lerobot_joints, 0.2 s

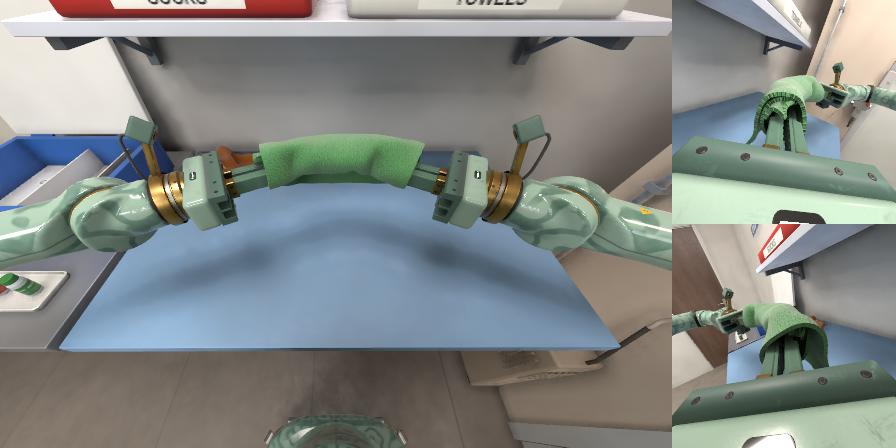R joints 86 68 -81 134 -103 -2 -174, 486 -85 1023, 43 90 1, 90 -43 -5, 4. L joints 87 69 -82 134 -103 -3 -174, 482 86 1023, 42 -91 0, -91 -42 5, 5. Torso joints 199. Base. Head 0 50. Camera 208 0 1226, 64 0 -77, 0 -100 0
{"right_j1.pos": 85.8, "right_j2.pos": 68.5, "right_j3.pos": -80.6, "right_j4.pos": 133.6, "right_j5.pos": -103.1, "right_j6.pos": -2.4, "right_j7.pos": -173.6, "right_grip.pos": 4, "left_j1.pos": 87.4, "left_j2.pos": 69.0, "left_j3.pos": -82.3, "left_j4.pos": 134.1, "left_j5.pos": -102.9, "left_j6.pos": -2.6, "left_j7.pos": -173.6, "left_grip.pos": 4, "t1.pos": 198.7, "forward.pos": 0.0, "left.pos": 0.0, "turn_left.pos": 0.0, "pan.pos": 0.0, "tilt.pos": 50.0}

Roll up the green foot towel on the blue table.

{"right_j1.pos": 84.9, "right_j2.pos": 68.5, "right_j3.pos": -79.4, "right_j4.pos": 133.5, "right_j5.pos": -118.6, "right_j6.pos": -1.9, "right_j7.pos": -174.4, "right_grip.pos": 0, "left_j1.pos": 83.2, "left_j2.pos": 68.7, "left_j3.pos": -77.6, "left_j4.pos": 134.1, "left_j5.pos": -119.5, "left_j6.pos": -0.7, "left_j7.pos": -174.7, "left_grip.pos": 0, "t1.pos": 198.7, "forward.pos": 0.0, "left.pos": 0.0, "turn_left.pos": 0.0, "pan.pos": 0.0, "tilt.pos": 50.0}
